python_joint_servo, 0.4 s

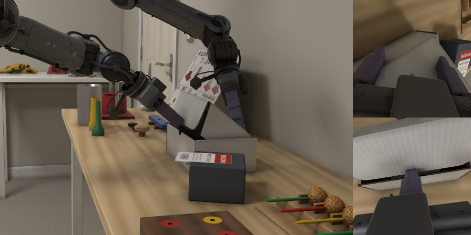R joints -19 1 -44 95 45 -25 -3, 375 -33 973, 77 1 -64, 1 -100 0, 0. L joints 46 2 -58 37 -55 -10 70, 531 -60 968, 2 -58 -82, -46 -73 51, 93. Torso joints 771. Base. Camera 29 -1175 1186, 29 94 -17, 96 -29 3
right.servo_j([-0.331, 0.023, -0.770, 1.655, 0.778, -0.429, -0.045])
right.gripper.move(0.000)
left.servo_j([0.803, 0.036, -1.018, 0.653, -0.957, -0.176, 1.221])
left.gripper.move(0.093)
torso.move(0.771)
base.move(0.000, 0.000, 0.000)

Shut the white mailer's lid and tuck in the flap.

right.servo_j([-0.306, 0.014, -0.755, 1.616, 0.754, -0.426, -0.024])
left.servo_j([0.793, 0.054, -1.046, 0.693, -0.953, -0.170, 1.162])
left.gripper.move(0.092)
